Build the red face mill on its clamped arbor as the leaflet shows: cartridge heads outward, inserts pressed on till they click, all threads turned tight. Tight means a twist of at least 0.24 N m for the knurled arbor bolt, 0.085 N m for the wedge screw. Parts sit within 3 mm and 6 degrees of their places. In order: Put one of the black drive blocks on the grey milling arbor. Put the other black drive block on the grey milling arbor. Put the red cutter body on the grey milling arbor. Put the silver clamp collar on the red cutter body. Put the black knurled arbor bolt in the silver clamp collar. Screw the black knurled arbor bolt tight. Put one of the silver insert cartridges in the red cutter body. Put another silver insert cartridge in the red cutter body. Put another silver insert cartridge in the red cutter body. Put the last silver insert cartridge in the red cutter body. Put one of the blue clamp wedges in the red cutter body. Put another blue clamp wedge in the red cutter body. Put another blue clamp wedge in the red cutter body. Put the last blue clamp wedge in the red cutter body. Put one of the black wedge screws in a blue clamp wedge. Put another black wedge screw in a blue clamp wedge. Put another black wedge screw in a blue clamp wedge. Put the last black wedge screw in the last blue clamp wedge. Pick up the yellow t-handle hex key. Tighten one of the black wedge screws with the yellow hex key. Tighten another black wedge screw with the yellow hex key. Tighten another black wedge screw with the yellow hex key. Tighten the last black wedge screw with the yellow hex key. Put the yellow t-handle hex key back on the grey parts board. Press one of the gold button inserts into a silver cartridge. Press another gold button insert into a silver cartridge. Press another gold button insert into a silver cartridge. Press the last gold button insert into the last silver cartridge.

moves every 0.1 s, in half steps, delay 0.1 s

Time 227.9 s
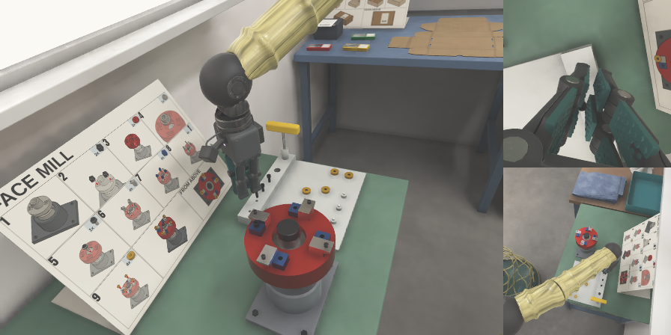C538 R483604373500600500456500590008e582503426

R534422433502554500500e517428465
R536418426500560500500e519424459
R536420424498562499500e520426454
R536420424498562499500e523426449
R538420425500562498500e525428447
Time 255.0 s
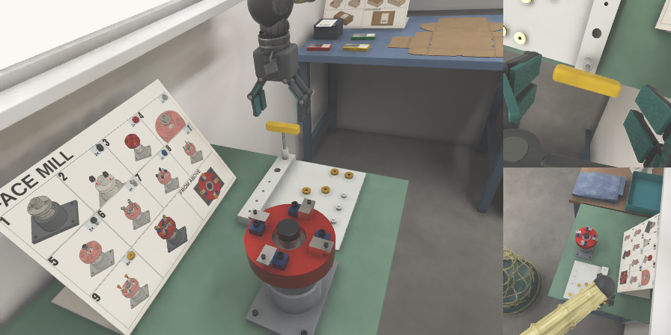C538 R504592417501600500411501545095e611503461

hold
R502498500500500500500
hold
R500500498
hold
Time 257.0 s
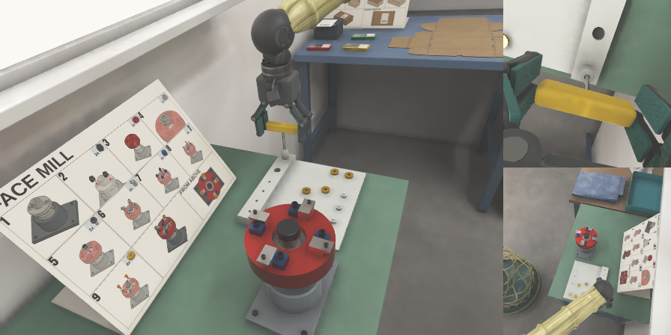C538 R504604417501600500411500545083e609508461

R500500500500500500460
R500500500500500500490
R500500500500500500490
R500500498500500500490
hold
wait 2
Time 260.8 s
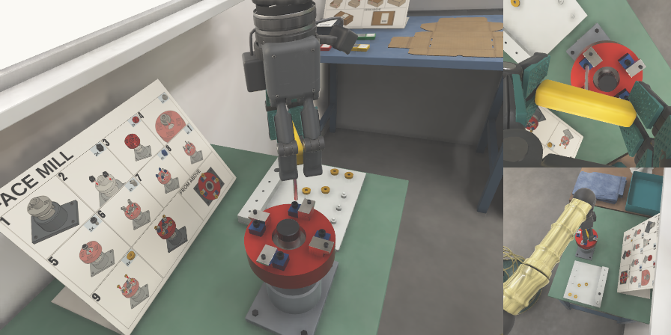C538 R505562338500600501526501403082e585500428

R496504499500438500500
R496504501500452500500
R498504500500478500500
R500504498
R501504498
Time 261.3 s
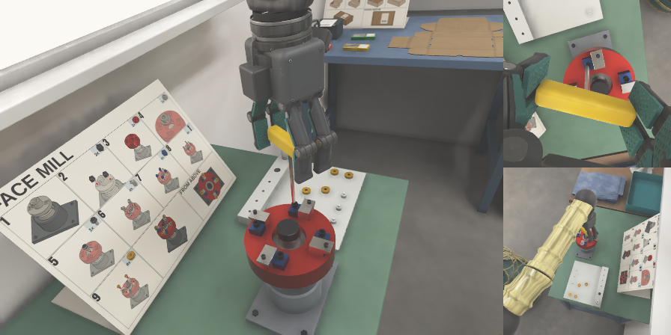C538 R504564338500600500552500414082e583503429

R502504500
R500504500
R500504500500524500500e500502500
R500504500500566500500
R500500500500596500500e508472490
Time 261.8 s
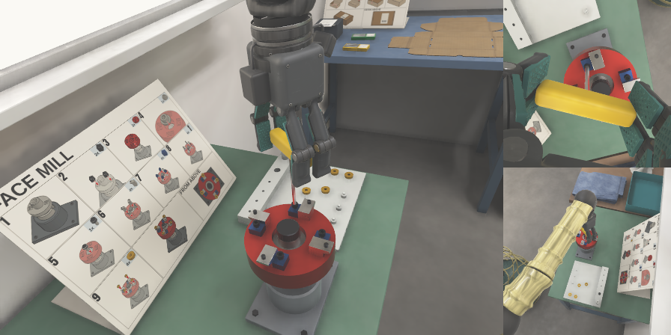C538 R504565338500600500521499402082e584502429

R500498500502604501500
R500498500502604501500e509466488
R500498500500606500500
R500498502500606500500e511464485
R500498502502604500500
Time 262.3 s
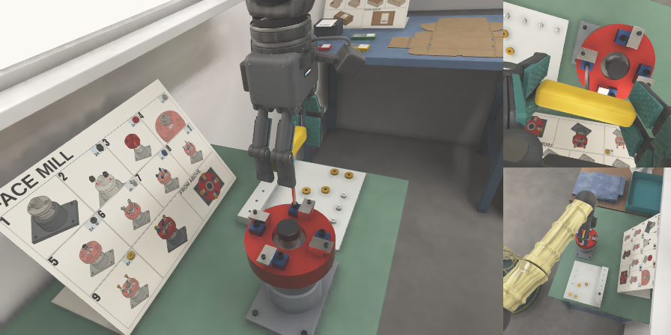C538 R504565338500600499428500430082e587493426

R502498500502604500500e512462479
R502498500502606500500
R502498500502604500500e511460475
R502498500502606500500
R500498500502608500500e514458470
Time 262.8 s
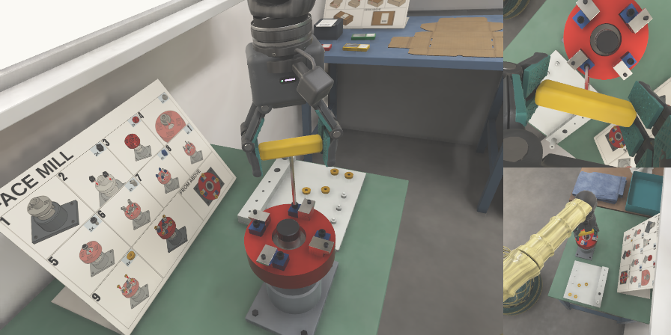C538 R504565338500600499403500524082e590482420

R500498500502610500500
R500498500500608500500e516456463
R502498500500610500500
R502498500502614500500e518452453
R500498500502616500500
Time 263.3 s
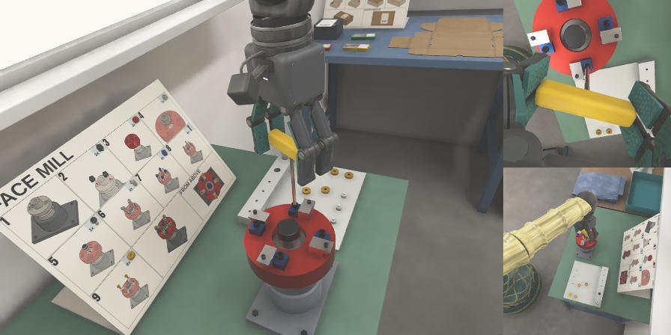C538 R504565338500600499463501593082e595470410

R500498498502616500500e519452442
R500498500502616500500
R500498500502616501500e522452433
R502496500502616501500
R500496500502614500500
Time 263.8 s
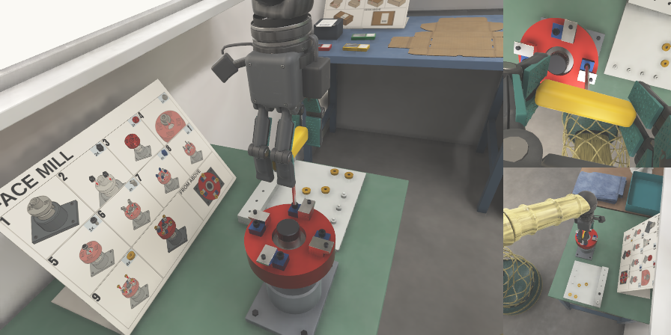C538 R504565338500600499575501566082e600458393

R500496500502614500500e520464419
R500496500502614500500
R500496500502596501500
R500496500502552501500
hold
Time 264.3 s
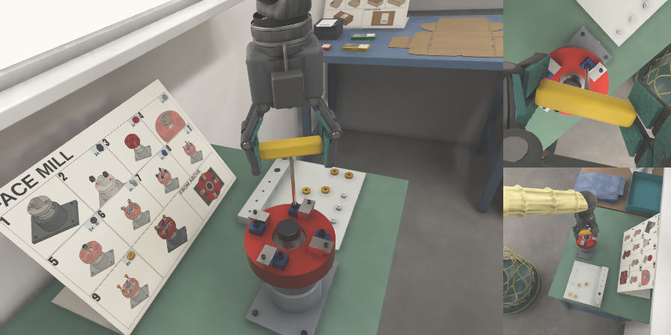C538 R504565338500600500600500496082e605450374

R500498502
hold
R500496500
R500488500502490501500e503500512
R500484500500468500500
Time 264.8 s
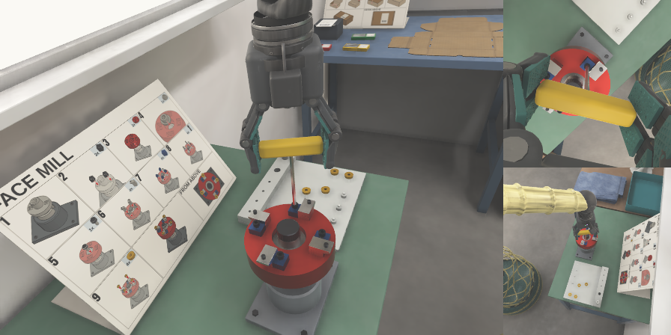C538 R504564338500600500600500498082e605450375

R502490501500428500500
R500498500500398500500e482526574
R500502498500388500500
R500502500500388498500e477540577
R500500500500388500500
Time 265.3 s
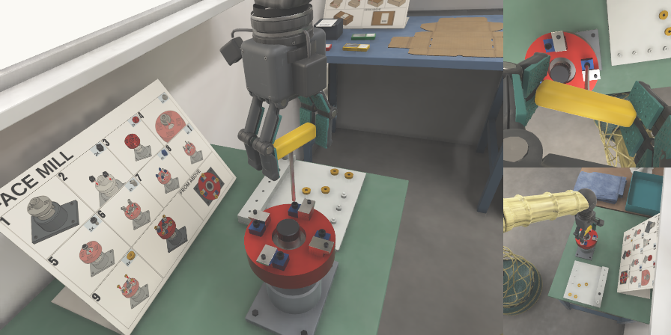C538 R504563338500600500555500584082e601457393

R500500500500386500500e477544569
R500500500500386500500
R500502500500386500500e479550558
R501502498500386500500
R500500498502388500500e478550546
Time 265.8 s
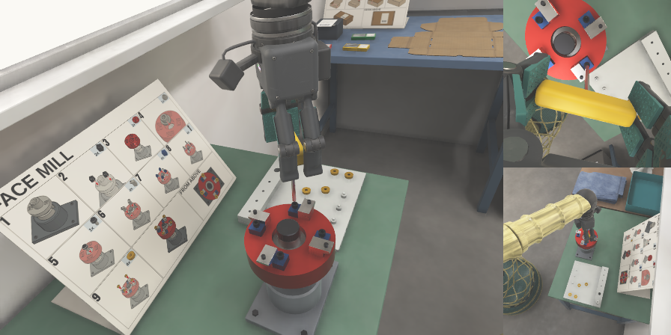C538 R504563338500600499451500587082e595470410

R500500498502390500500
R500502500500392498500
R502500500500390498500e483546535
R502500500500392500500
R500502500500392500500e484544528
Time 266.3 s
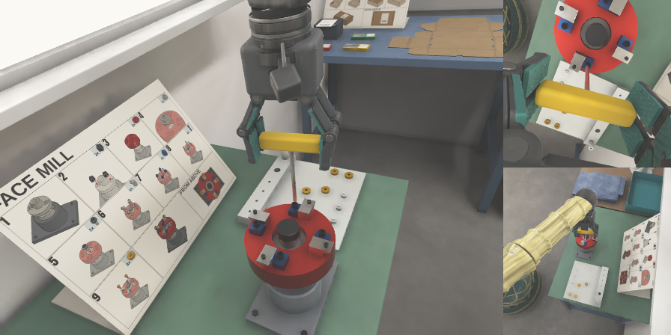C538 R504563338501600500401501512082e590482420

R500500498500392500500
R500502498500394500500e487542522
R500500500500396500500
R500500500500396500500e488540519
R500500498500396500500
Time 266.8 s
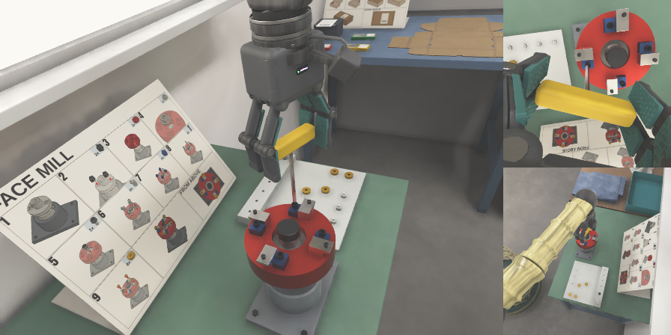C538 R504563338500600500437500422082e587493426

R502502500502396500500e487538515
R502500500500396500500
R500500500500396500500e491534512
R500500498500398500500
R500500498500412500500e491526506
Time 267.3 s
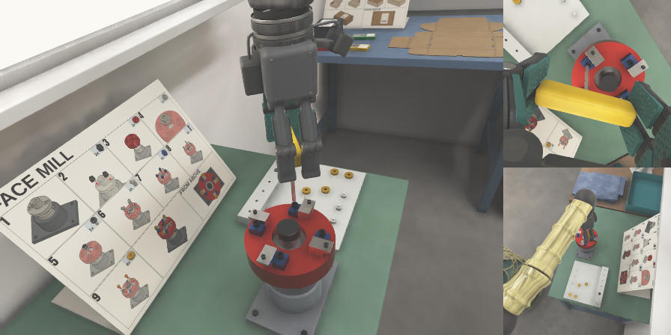C538 R504563338499600500539500408082e584502429

R500500498500450500500
R502500500
R502498500502498500500
hold
R500500498500500500500
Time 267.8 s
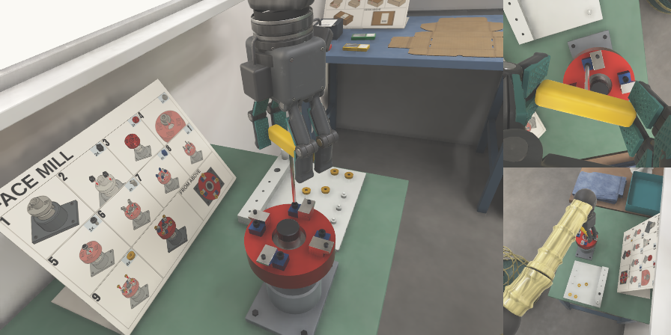C538 R504563338500600501552501414082e583504429

hold
R500504500
R502508500
R502508500
R500504500500512500500
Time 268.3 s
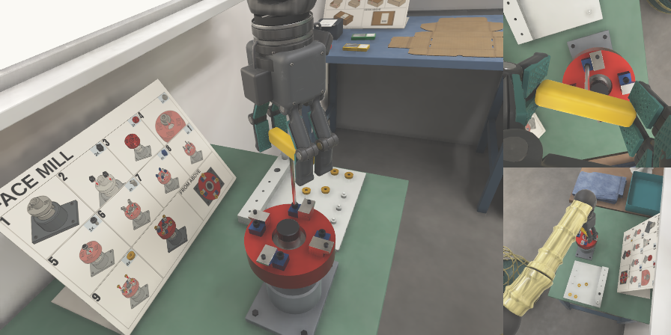C538 R504565338499600500550500414082e583505430

R500502500500552498500e501492498
R500500500500588500500
R502500500500604500500e508470490
R502500500502606500500
R502500500502606500500e509466486
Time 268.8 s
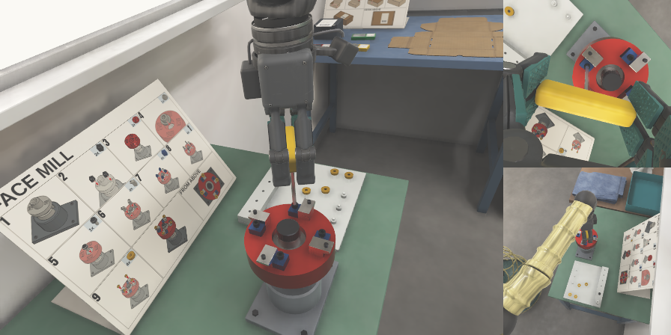C538 R504565338500600500468500405082e585498428

R502500500502604500500
R502500501500604500500e511464485
R500498502500604500500
R500498500501606498500e512464479
R500498500501604498500
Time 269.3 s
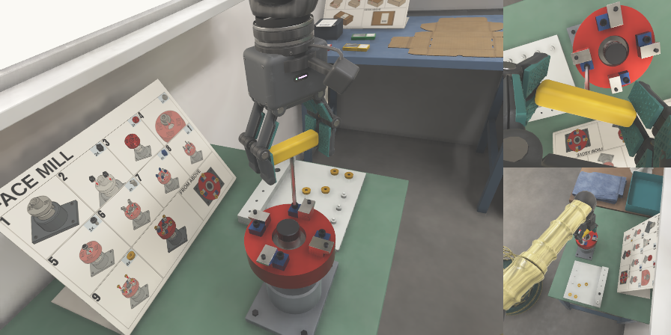C538 R504565338500600499403500477082e588489424

R502498500502604500500e512458473
R502498500502608500500
R502498500502610500500e513456468
R502498500502608500500
R500498500500608500500e516456461
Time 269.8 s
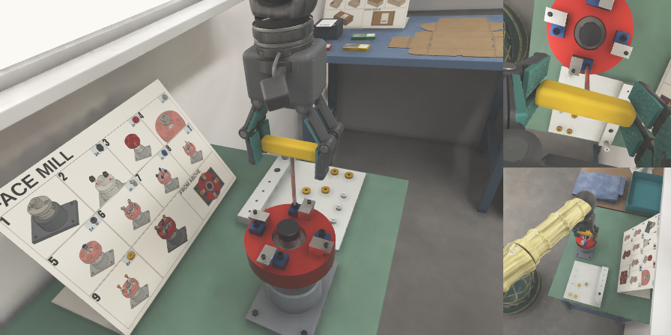C538 R504565338500600500430500572082e592477416

R500498500500610500500
R500498500502610500500e516454453
R500498500502612500500
R500498500502614500500
R500498500502614500500e520454438
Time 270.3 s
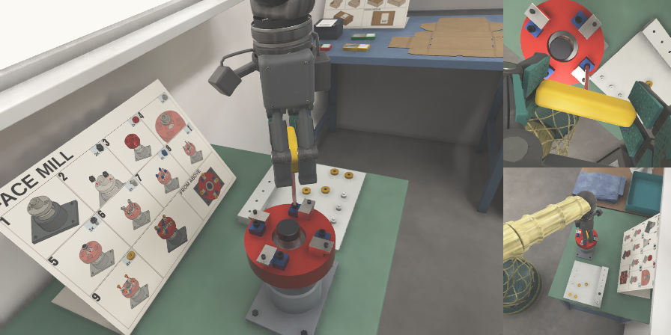C538 R504565338500600499529501596082e597464403

R502498500502616500500
R502498501502618500500e523458429
R502496501502616500500
R500496500502614500500e520464417
R500496500504610499500
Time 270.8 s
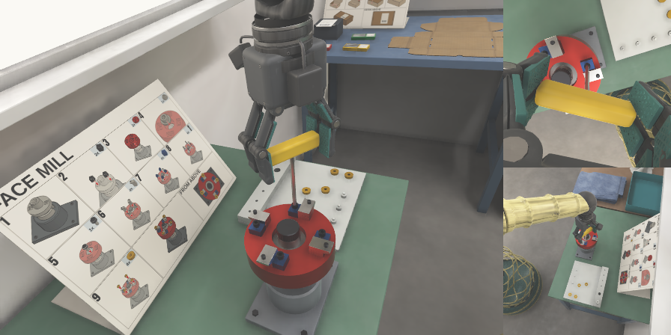C538 R504565338500600498596501527082e603454384

R502496500504572499500
hold
R500498502500504500500
hold
R500498502502498500500
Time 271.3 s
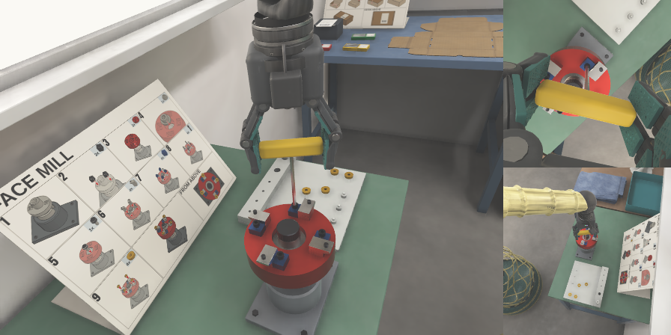C538 R504565338500600499600500495082e604451376

R502492500502492500500e500500508
R502484500502480500500e500502518
R500488500500444500500e493512543
R500496500500408500500e485524567
R498500500500390500500
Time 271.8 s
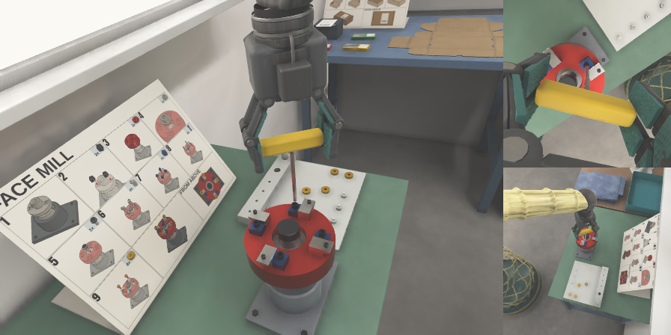C538 R504563338500600500589500546082e603454385

R500502500500386498500e479538577
R501500498500386498500
R500500500500388500500e478544567
R500500500500388500500
R500502500500386500500e479548558
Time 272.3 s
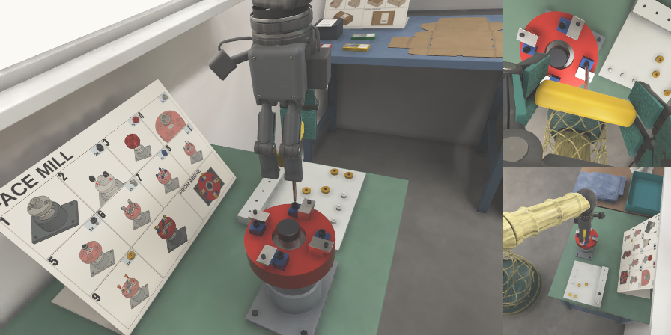C538 R505563338500600500511500599082e597465404

R500500498500386500500
R500500498500388500500e480550548
R502500500500390500500
R502502500500390500500e482546539
R500500498500390500500
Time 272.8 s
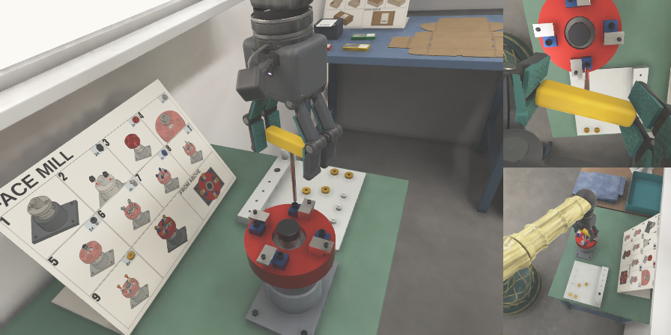C538 R505563338500600500418500557082e592478417

R500502498502392500500e482546531
R502502500502392500500
R502502500500392498500e485544526
R501498498500392498500
R500500500500394500500e487542522
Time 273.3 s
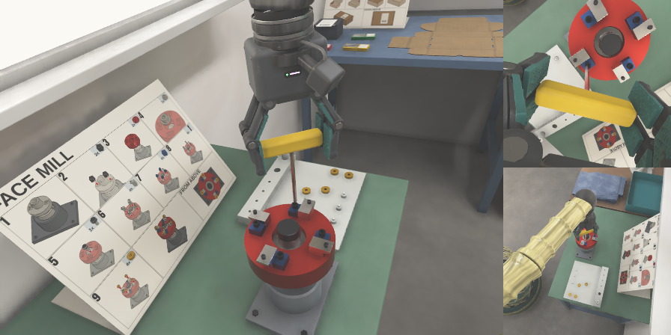C538 R505563338500600500413500450082e588489424

R500500498500396500500
R500502500500396500500e488538517
R500500500500396500500
R500500500500398500500e489536513
R502500500500398500500
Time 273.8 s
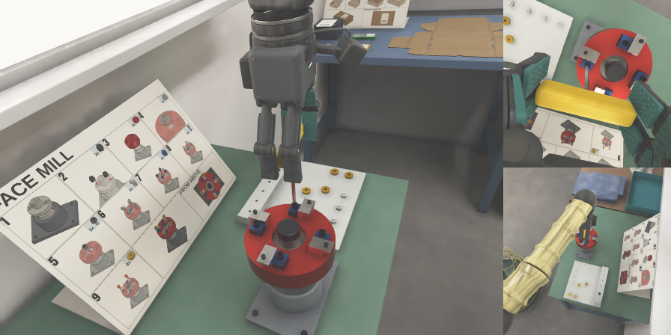C538 R505563338500600500495500400082e585499428

R500502498500398500500e490534509
R500500498502400500500
R500500500502432500500e493522504
R502498500500474500500
hold
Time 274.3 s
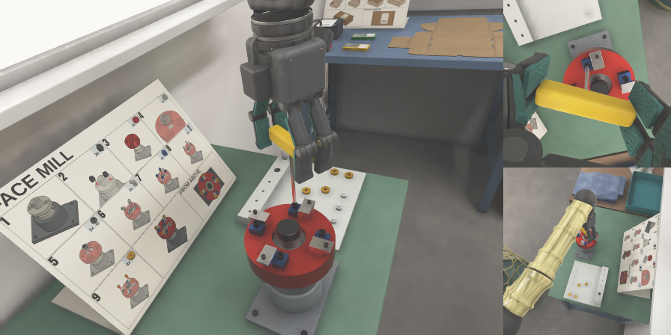C538 R505563338500600500552500414082e583506430

hold
R500500498
hold
R500500498
R500504498
R500506498
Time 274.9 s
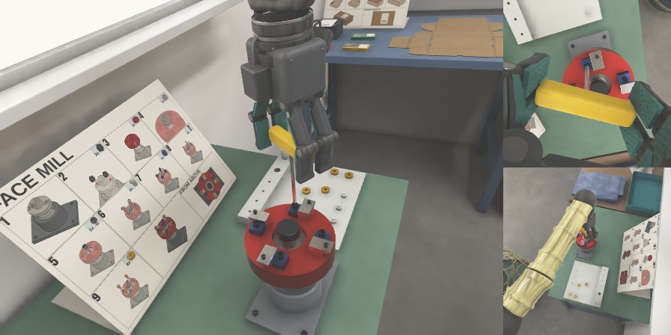C538 R504564338500600500552500414082e583506430

R500508500
R500506500500502500500
R500504500500534500500
R500500500500578500500e504478493
R502500500500600500500
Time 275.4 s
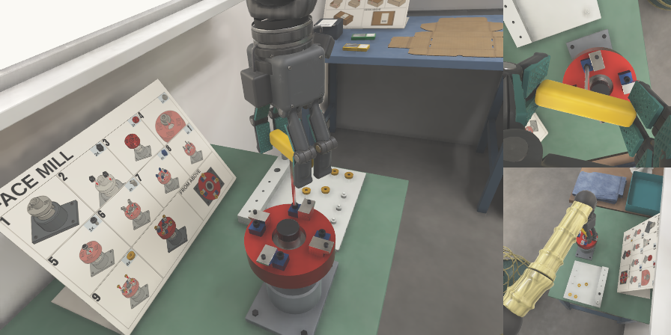C538 R504565338500600500525500403082e583504430

R502500500500604502500e510466489
R502500500502606500500
R500500500502604500500e507468484
R500500500502606500500
R500500500500606500500e510464483
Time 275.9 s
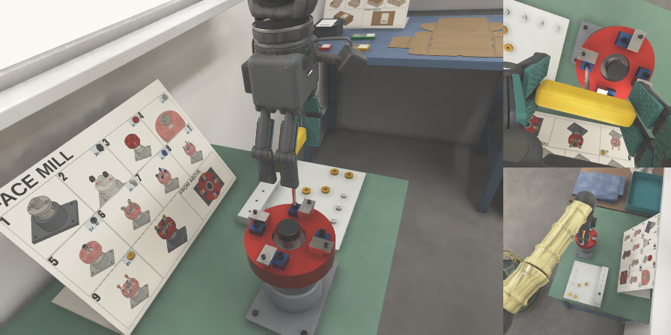C538 R504565338500600500432500427082e586495426

R500500500500604500500
R500500500502604500500e512462479
R500498500502606500500
R500498500502606500500e512460473
R500498500502608500500
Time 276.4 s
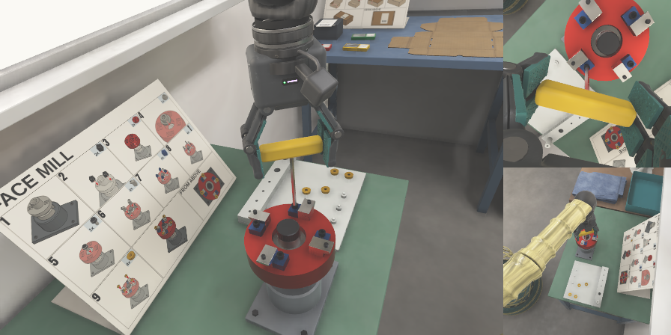C538 R504565338500600499400500508082e590484421

R500498500500610500500e513456468
R502498500500610500500
R502498500500610500500e516454461
R500498500502610500500
R500498500502612500500e515454451
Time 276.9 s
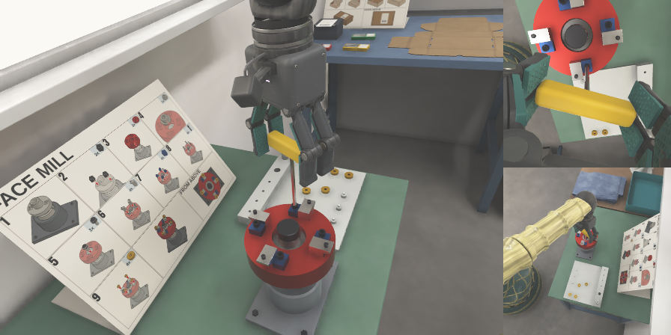C538 R504565338500600499458500591082e594472411

R500498500502614500500
R502498500500614500500e519454442
R502498500502616500500
R502498500502616500500e519456432
R500498500502616500500
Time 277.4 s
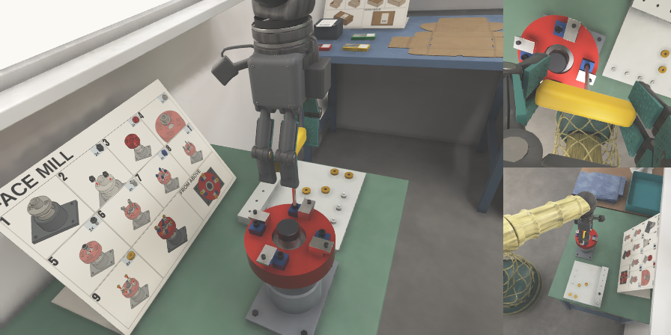C538 R504566338500600499561501579082e599460396

R500496502502616500500e519460422
R500496500502614500500
R502496500502590500500
R502496500502542500500
Re501498496
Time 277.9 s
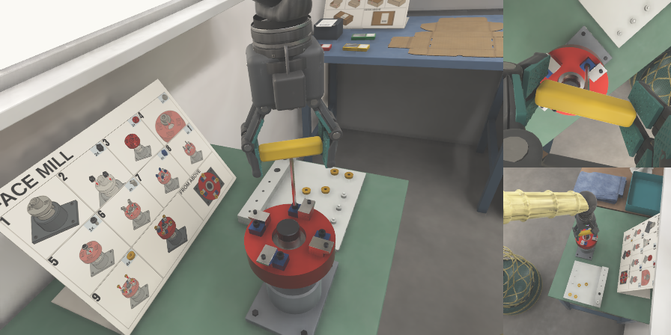C538 R504566338500600500600500495082e604452378

hold
hold
R500490500502492500500
R502482500502478500500
R502486500500440500500e494512545
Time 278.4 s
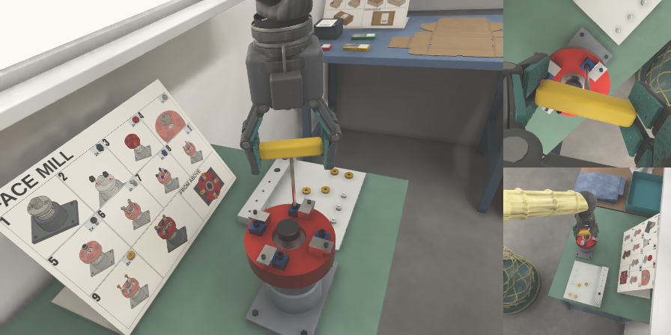C538 R504564338500600500600500500082e604452380

R500498502500404500500e484530572
R499504502500390500500
R498502500500386500500e478542573
R501498496500386500500
R500500498500386500500e476546565
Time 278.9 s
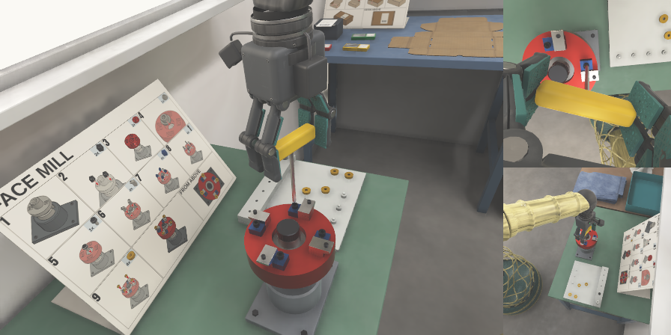C538 R504563338500600500550500587082e599461399

R500502500501388498500
R500502500501386498500e478550554
R500500498500386500500
R501500498500388500500e482548547
R501500498500390500500
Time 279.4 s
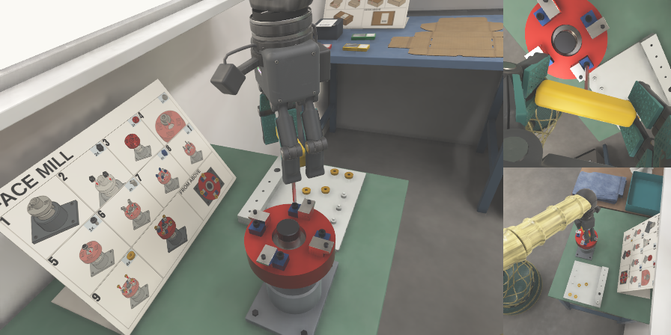C538 R504563338500600500456500590082e593474414

R500502500500390500500e482546537
R500502500500392498500
R500500500500392498500e484546528
R501500498500392500500
R501502498500392500500e487542524
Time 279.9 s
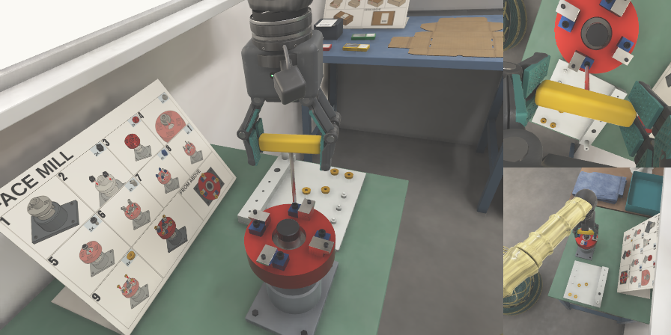C538 R504563338500600500400500507082e589486422

R502500500500394500500
R500500500500396500500e486540520
R500500500500396500500
R500502500500396500500e489536515
R502500500500396500500e489536513
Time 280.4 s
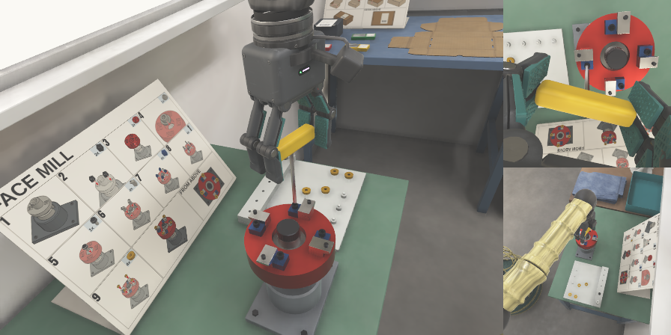C538 R504563338500600500450500414082e586497427

R500500500500398500500
R500500498500398500500e490532509
R501500498502398500500
R500500500502402500500e489532507
R500500500500436500500
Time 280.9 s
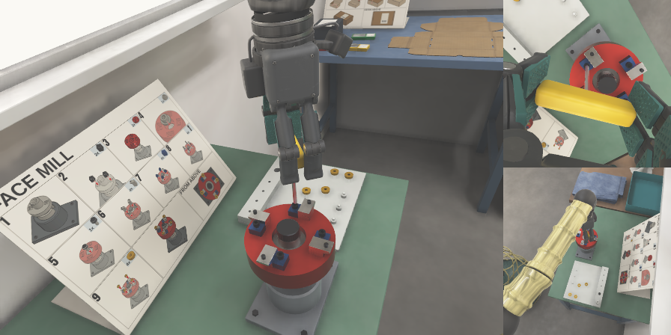C538 R504563338500600500534500406082e583505430

R500502500500476500500
hold
R501498498
hold
hold
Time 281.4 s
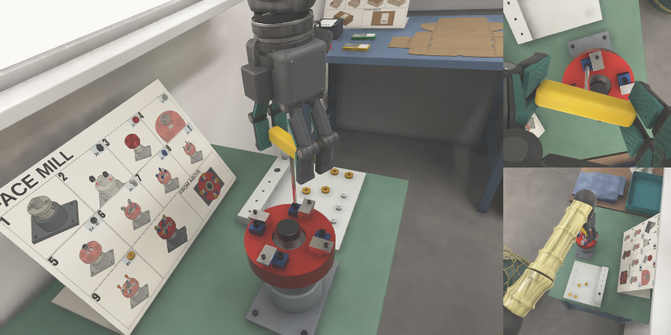C538 R505564338500600500552500415082e583506430

hold
R500500498
R498502499
R498506499
R500506498
R501506498
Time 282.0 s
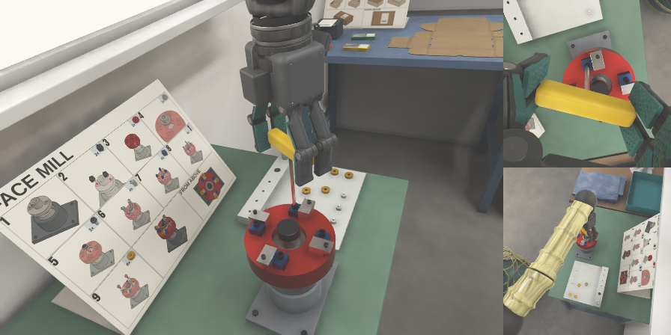C538 R504565338500600500552500415082e582507430

R500504500498520500500
R500502500498562500500e506486499
R500500500498594500500
R501500498500602500500e508470492
R501500498500604500500e508470490
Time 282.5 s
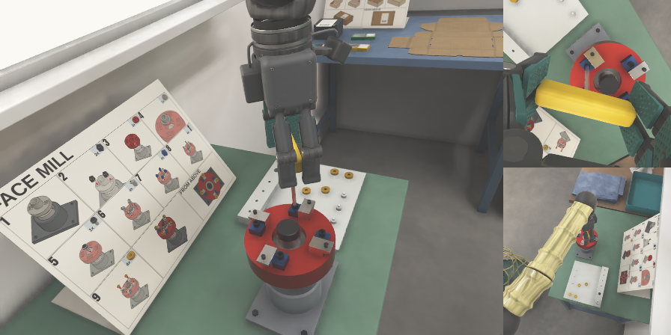C538 R504565338500600500484500401082e584502429

R500500498500606500500e507468488
R500500500500606500500e509468488
R500500500500604500500
R500500500500606502500e511464485
R500500500502606501500
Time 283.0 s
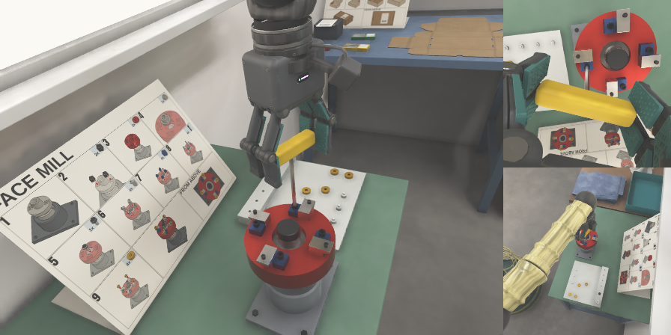C538 R504565338500600499412499452082e587493426

R500500500502604500500e512462479
R500498500500604500500
R500498500500606500500e513460475
R500498500500606500500
R500498500502606500500e513458468
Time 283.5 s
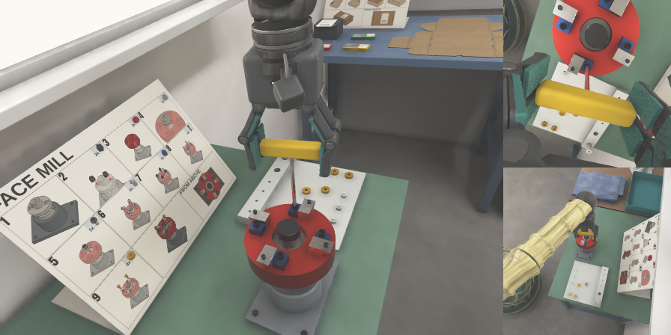C538 R504565338500600499412500548082e590482419

R501498498502610500500
R500498500502608501500e516454461
R500498500502610501500
R500498500500614500500e518454453
R500498500500614500500
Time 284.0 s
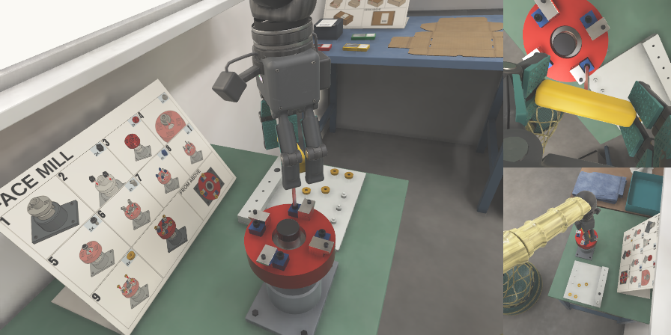C538 R504566338500600499510501600082e595470409

R502498500502616500500e519452442
R502498500502616500500
R502498500502616500500e521454431
R500498500502614500500
R500496500502614500500e519462424
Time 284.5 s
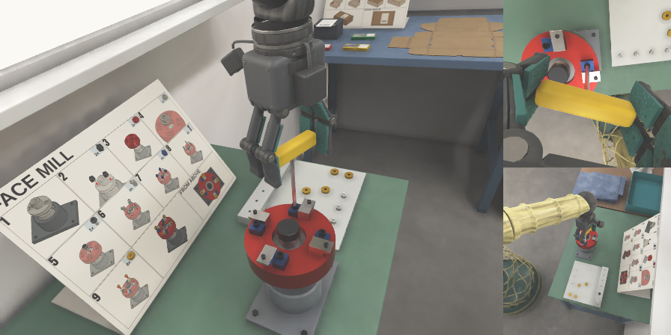C538 R504566338500600499589500546082e600457391

R500496500502606500500
R502496501502568500500
hold
R502498501502502500500
R500498502
